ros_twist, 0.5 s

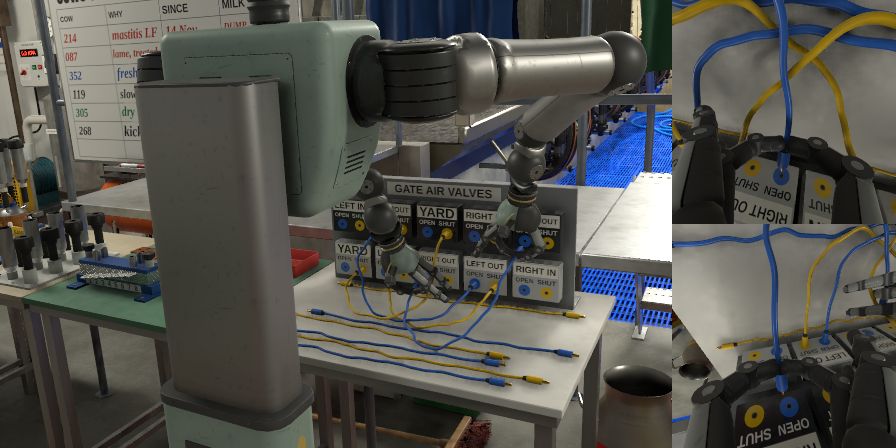R 613 -217 163, 26 18 -95, 0 98 19, 1, tips 0 -14 130, 23 77 145, 0 4 132, -23 77 145. L 598 19 45, 38 -17 -91, -3 98 -19, 0, tips 0 11 128, 23 -84 143, 0 -6 130, -23 -77 146. Base. Camera -842 -633 668, 83 49 -27, 50 -87 -6

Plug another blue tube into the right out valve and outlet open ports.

right_twist: {linear: {x: 0.022, y: 0.001, z: -0.010}, angular: {x: 0.00, y: -0.01, z: 0.00}}
right_gripper: {position: 0.000}
right_thumb: {thumb_x: 0.000, thumb_y: -0.005, thumb_z: 0.004}
right_index: {index_x: 0.000, index_y: 0.000, index_z: 0.000}
right_middle: {middle_x: 0.000, middle_y: 0.005, middle_z: 0.007}
right_ring: {ring_x: 0.000, ring_y: 0.001, ring_z: 0.001}
left_twist: {linear: {x: 0.019, y: -0.002, z: -0.018}, angular: {x: 0.00, y: 0.00, z: -0.01}}
left_gripper: {position: 0.000}
left_thumb: {thumb_x: 0.000, thumb_y: 0.000, thumb_z: 0.000}
left_index: {index_x: 0.000, index_y: 0.000, index_z: 0.000}
left_middle: {middle_x: 0.000, middle_y: 0.000, middle_z: 0.000}
left_ring: {ring_x: 0.000, ring_y: 0.000, ring_z: 0.000}
cmd_vel: {linear: {x: 0.000, y: 0.000}, angular: {z: 0.000}}
